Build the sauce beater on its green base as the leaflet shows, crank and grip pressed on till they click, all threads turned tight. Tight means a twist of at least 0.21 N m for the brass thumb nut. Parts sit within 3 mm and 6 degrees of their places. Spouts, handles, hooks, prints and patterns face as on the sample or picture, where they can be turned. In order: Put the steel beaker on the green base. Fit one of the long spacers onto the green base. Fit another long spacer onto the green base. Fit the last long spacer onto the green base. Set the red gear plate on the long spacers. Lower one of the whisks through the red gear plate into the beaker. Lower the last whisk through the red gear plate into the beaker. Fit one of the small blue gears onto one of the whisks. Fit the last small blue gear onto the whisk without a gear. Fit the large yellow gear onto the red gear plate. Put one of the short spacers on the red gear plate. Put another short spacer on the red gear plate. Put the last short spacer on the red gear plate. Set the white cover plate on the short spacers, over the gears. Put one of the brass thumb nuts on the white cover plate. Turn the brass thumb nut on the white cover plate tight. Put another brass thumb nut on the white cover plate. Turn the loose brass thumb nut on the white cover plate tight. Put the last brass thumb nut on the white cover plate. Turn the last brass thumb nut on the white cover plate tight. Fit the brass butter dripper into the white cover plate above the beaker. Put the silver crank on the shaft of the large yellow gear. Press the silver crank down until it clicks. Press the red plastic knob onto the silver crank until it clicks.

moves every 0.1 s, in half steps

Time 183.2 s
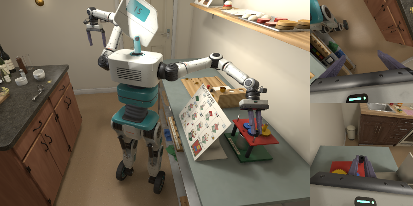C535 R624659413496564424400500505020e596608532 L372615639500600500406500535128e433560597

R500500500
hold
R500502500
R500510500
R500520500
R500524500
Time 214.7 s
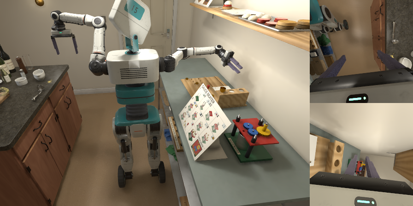C535 R655638560543532416505406467032e551622616 L326614589500600501401500488128e399560583

B553500500
B558500501
R499500502 B560500501
B558500500
B552500500
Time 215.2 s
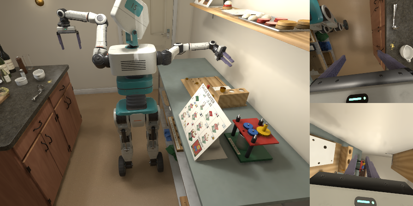C535 R651638595543532416505406467032e547622647 L322615624500600500401500488128e396560615

L501500498 B542500500
B531500500
B518500500
hold
hold
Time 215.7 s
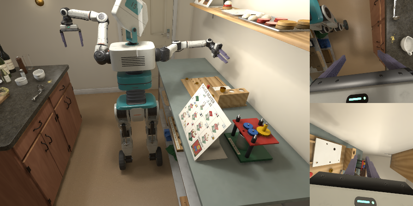C535 R649638610543531415505406467032e545622662 L320615639500600500401500488128e394560630

hold
hold
hold
hold
hold
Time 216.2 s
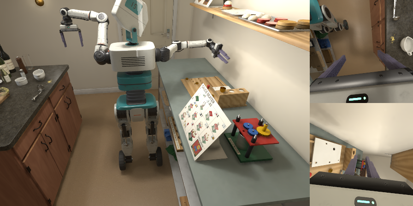C535 R649638609543532415505406467032e545622662 L320615638500600500401500488128e394560629

hold
hold
R499514502500500500540
R498530506500500500540
R496554512500500500540
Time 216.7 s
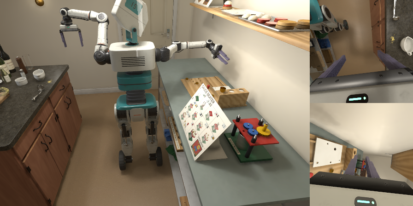C535 R649641609543532415505406467032e545623662 L320615638500600500401500488128e394560629

R494578515500500500540
R492590517500500500540
R492592517500498500540
R494594515502498501529
R493594512
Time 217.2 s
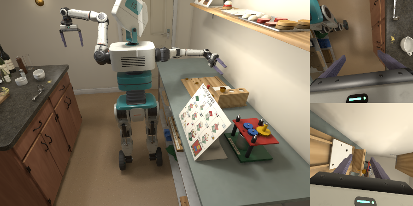C535 R647665614544532416505406467072e543637660 L320615638500600500401500488128e394560629

R497592508
R499586504500500500500
R499562502
R499536502
R500516500
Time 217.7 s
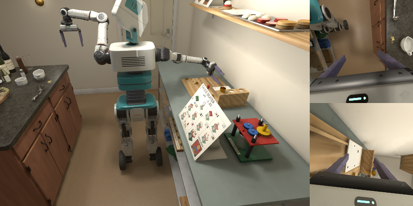C535 R646684615544531416505406468100e545647656 L320615638500600500401500488128e394560629

R500508500
hold
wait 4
R501500498
hold
hold
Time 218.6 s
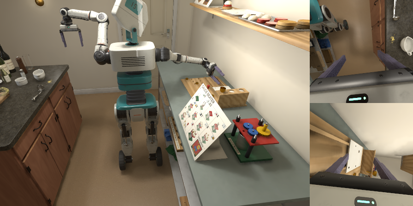C535 R646685615544532416505406467100e545647655 L320615638500600500401500488128e394560629

hold
R501510496
R502522491
R501526488
R502524487
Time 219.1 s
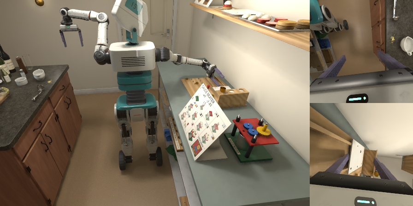C535 R647689613544531416505406467100e546649654 L320615638500600500401500488128e394560629

R503516482
R504506475
R503500472
R503500472
R506498469
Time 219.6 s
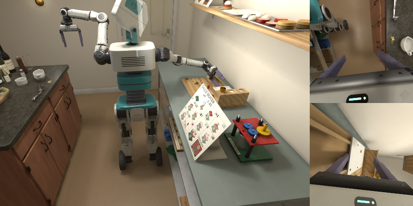C535 R648691607544532416505406467100e546651653 L320615638500600500401500488128e394560629

R506494462499502502500
R507492453
R509488452
R508488456
R507488458
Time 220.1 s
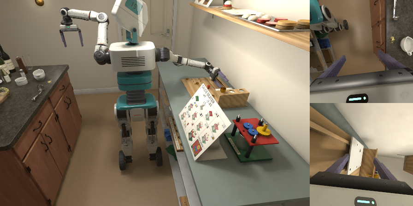C535 R650689594543532415506406467100e547651652 L320615638500600500401500488128e394560629

R505492459
R505494464
R503496472e506494499
R504498478
R503498480
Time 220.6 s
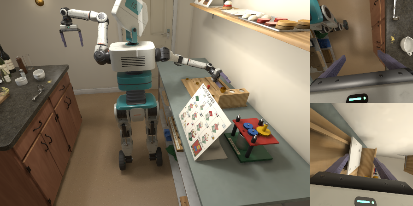C535 R651688586543532416506406467100e549650652 L320615638500600500401500488128e394560629

R503498480
R502498481
R502500484
hold
hold
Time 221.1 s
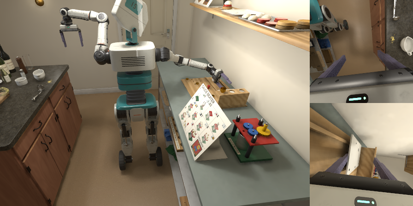C535 R651687582543532415506406467100e550650651 L320615638500600500401500488128e394560629

hold
R500500500500500500460
R500500500500500500460
R500500500500500500460
R500498500500500500460
R501498498500500500460
R501498498500500500460
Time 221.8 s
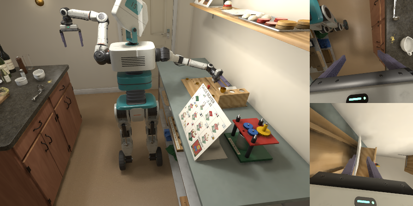C535 R651687582543532415506406467031e550650651 L320615638500600500401500488128e394560629

R501500498500500500469
hold
R500494497
hold
hold
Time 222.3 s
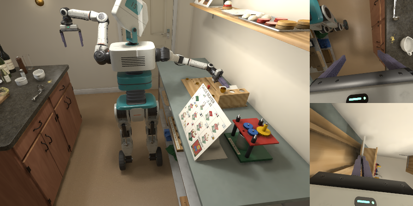C535 R652688582543534416506406465006e550649651 L320615638500600500401500488128e394560629

hold
R497486508
R495478524492500497500
R492474554482498497500
R488472576474498495500
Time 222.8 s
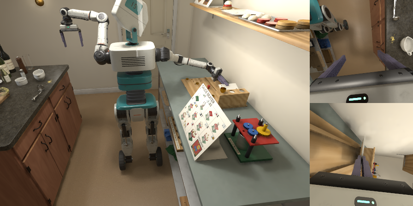C535 R650685588543529414505405470006e548650652 L320615638500600500401500488128e394560629

R488464576470498493500
R489452564472496494500
R494430538476494495500
R496410515482492497500
R495400494485492496500
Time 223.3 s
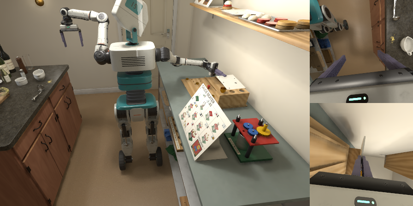C535 R648669602547509412502400491006e542652654 L320615638500600500401500488128e394560629

R489400482485490496500
R481406466487488498500
R472416454490486497500
R464428441492486497500
R460440433495488496500
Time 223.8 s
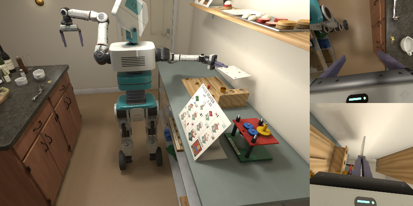C535 R643646592560502420501400499006e529648661 L320615638500600500401500488128e394560629

R458450429495488496500
R460456433497490498500
R468468449497494498500
R480480470497496498500
R492490487
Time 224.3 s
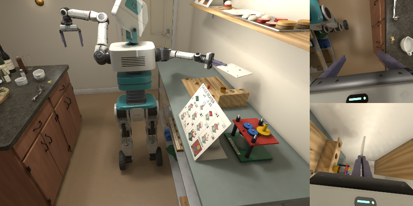C535 R634636577568501427501400500006e523639665 L320615638500600500401500488128e394560629

R496494495
hold
hold
hold
R500496500495500496500
B497500500
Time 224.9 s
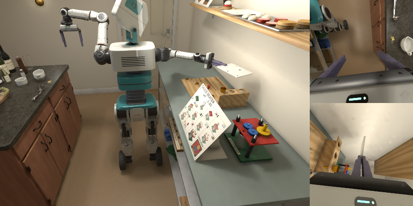C535 R634636577568500426500400500006e524639665 L320615638500600500401500488128e394560629

B488500500
B475500500
B462500500
B452500500
B444500500
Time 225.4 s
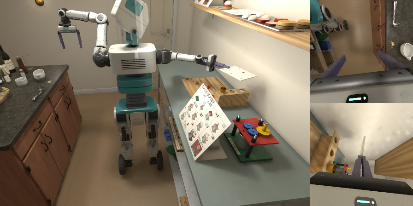C535 R636636561568500426500400501006e525639649 L322615623500600500401500488128e396560614

B440500500
B439500500
B440500500
R499496502 B444500500
B451500500
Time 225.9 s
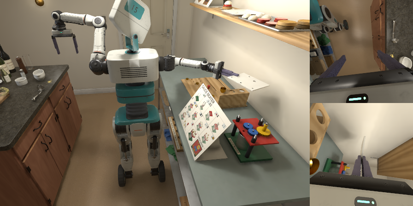C535 R640636528568500426500400501006e530639616 L326614589500600500401500488128e400560581

B461500500
B473500500
B485500500
B496500496
B501500485
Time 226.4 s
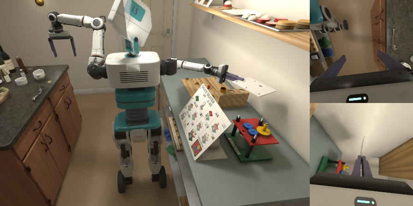C535 R641636514567500426500400500006e531639603 L328614576500600500401500488128e402560568

B501500468
R501498496 L502500501 B500500453
L503498499 B500500442
B499500437
B499500437
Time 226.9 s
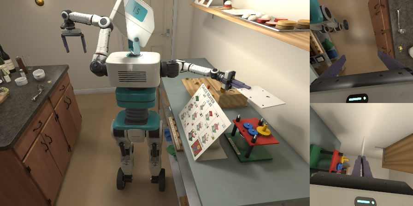C535 R639636481553500415500400501006e548639589 L343615601500600500400500507128e413560578

R498496499 B500500443
B500500455
B500500470
R499494504 B500500487
R498494506 L494502498
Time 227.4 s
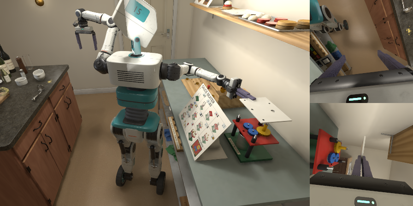C535 R633636455539500408500400501006e558639575 L358614617500600500402500521128e424560585

hold
hold
R501498498
hold
hold
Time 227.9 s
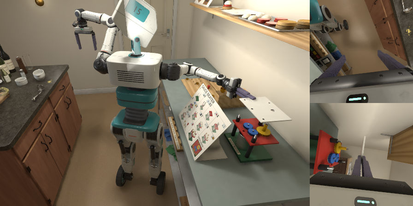C535 R633636456540500408500400501006e558640576 L357615617500600500402500521128e424560585

hold
R498508499
R498518499
R500532500496502501500
R499542497
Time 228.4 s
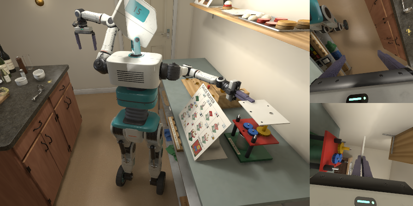C535 R633642456539499408501400501006e557644575 L357615617500600500402500521128e424560585

R497534497
R496520499
R498508499
hold
hold
hold
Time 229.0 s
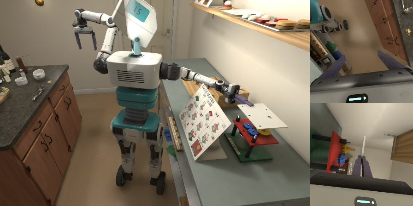C535 R633647456539500408501400501006e555649573 L357615617500600500402500521128e424560585

hold
hold
R497494501
hold
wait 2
R498514499
